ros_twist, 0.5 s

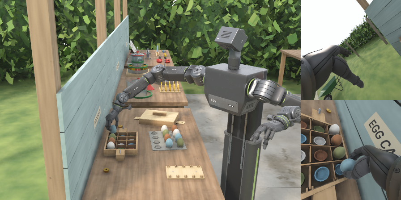R 469 -561 81, 0 0 -100, 99 11 0, 35, tips 13 15 104, 20 62 105, 5 62 105, -8 36 47, -18 35 43. L 420 399 322, 57 -5 -82, -82 8 -57, 81, tips 13 11 103, 20 -89 104, 5 -90 105, -8 -34 56, -18 -32 50. Base. Camera 1494 976 882, -62 -72 -32, -76 65 0

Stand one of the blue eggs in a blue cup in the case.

right_twist: {linear: {x: -0.002, y: 0.002, z: -0.023}, angular: {x: 0.00, y: -0.02, z: 0.00}}
right_gripper: {position: 0.020}
right_thumb: {thumb_x: 0.000, thumb_y: 0.000, thumb_z: 0.000}
right_index: {index_x: 0.000, index_y: 0.000, index_z: 0.000}
right_middle: {middle_x: 0.000, middle_y: 0.000, middle_z: 0.000}
right_ring: {ring_x: 0.000, ring_y: 0.000, ring_z: 0.000}
right_little: {little_x: 0.000, little_y: 0.000, little_z: 0.000}
left_twist: {linear: {x: 0.000, y: 0.000, z: 0.000}, angular: {x: 0.00, y: 0.00, z: 0.00}}
left_gripper: {position: 0.081}
left_thumb: {thumb_x: 0.000, thumb_y: 0.000, thumb_z: 0.000}
left_index: {index_x: 0.000, index_y: 0.000, index_z: 0.000}
left_middle: {middle_x: 0.000, middle_y: 0.000, middle_z: 0.000}
left_ring: {ring_x: 0.000, ring_y: 0.000, ring_z: 0.000}
left_little: {little_x: 0.000, little_y: 0.000, little_z: 0.000}
cmd_vel: {linear: {x: 0.000, y: 0.000}, angular: {z: 0.000}}
